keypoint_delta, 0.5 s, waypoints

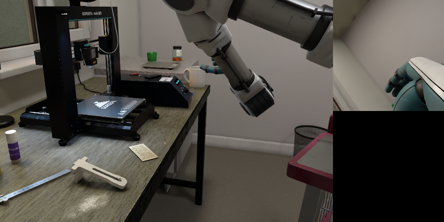R 139 164 958, -78 -4 62, 58 -39 71, 51, tips 15 14 124, 21 80 126, 4 81 125, -12 79 122. Camera 399, 0 33 95, 100 0 0

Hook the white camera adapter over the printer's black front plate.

R403489437517568491488583484t500502500i500498499m500496499r500500500
